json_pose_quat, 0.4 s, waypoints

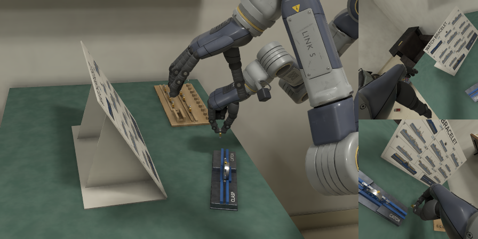R 429 -24 92, 2 -18 -98, 100 10 0, 0, tips 15 40 125, 16 56 125, 6 44 67, -10 41 59, -22 41 53. L 437 322 341, 0 0 -100, -100 0 0, 96, tips 15 12 123, 21 -106 124, 4 -106 125, -13 -107 122, -28 -104 102. Base. Camera 370 1132 676, 13 -89 -44, -99 -16 3
{"right": {"position": [0.429, -0.024, 0.092], "rotation": [0.067, 0.670, 0.737, -0.059], "gripper": 0.000, "thumb": [0.015, 0.040, 0.125], "index": [0.016, 0.056, 0.125], "middle": [0.006, 0.044, 0.067], "ring": [-0.010, 0.041, 0.059], "little": [-0.022, 0.041, 0.053]}, "left": {"position": [0.437, 0.322, 0.341], "rotation": [0.000, -0.707, 0.707, -0.001], "gripper": 0.096, "thumb": [0.015, 0.012, 0.123], "index": [0.021, -0.106, 0.124], "middle": [0.004, -0.106, 0.125], "ring": [-0.013, -0.107, 0.122], "little": [-0.028, -0.104, 0.102]}, "base": [0.000, 0.000, 0.000]}

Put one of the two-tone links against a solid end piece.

{"right": {"position": [0.411, 0.019, 0.065], "rotation": [0.062, 0.680, 0.728, -0.059], "thumb": [0.016, 0.047, 0.123], "index": [0.017, 0.050, 0.124], "ring": [-0.011, 0.042, 0.059], "little": [-0.021, 0.041, 0.053]}}
